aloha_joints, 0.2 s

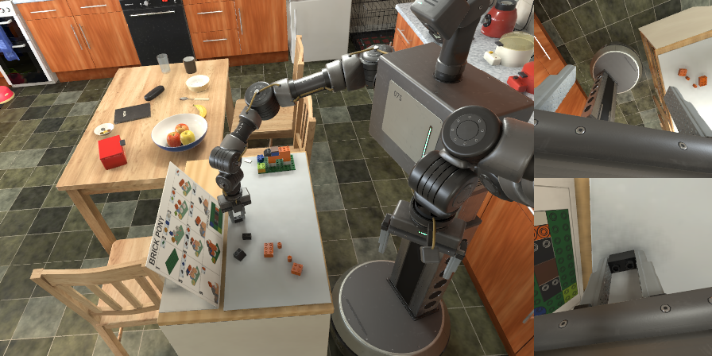R joints 76 23 -107 63 -64 -2 40, 593 -262 30, 1 0 -100, -100 -3 -1, 31. L joints 153 51 -121 135 -80 41 -154, 351 339 462, 0 0 -100, 64 -77 0, 110. Torso joints 880. Base. Camera 701 633 1078, -19 -70 -69, -94 33 -8
[2.677, 0.894, -2.105, 2.350, -1.397, 0.723, -2.686, 1.00, 1.321, 0.401, -1.863, 1.093, -1.116, -0.037, 0.691, 0.28, 0.880, 0.000, 0.000, 0.000]

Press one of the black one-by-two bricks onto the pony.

[2.677, 0.895, -2.105, 2.350, -1.397, 0.723, -2.686, 1.00, 1.321, 0.401, -1.863, 1.093, -1.116, -0.036, 0.691, 0.01, 0.880, 0.000, 0.000, 0.000]
